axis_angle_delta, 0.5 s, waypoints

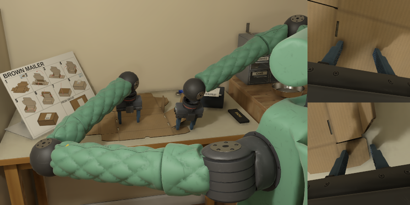R 655 38 18, 35 0 -94, -25 -96 -9, 51. L 826 227 17, 26 -7 -96, -25 -97 0, 69. Camera -534 713 698, 84 -38 -38, -42 -91 -2

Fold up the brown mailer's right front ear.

right position: 0.2 0.5 0.6; rotation: 0.95 -0.32 -0.01 1.7; gripper: 5.0
left position: 0.0 0.0 -1.5; rotation: 0.26 0.96 -0.11 0.5; gripper: 6.9
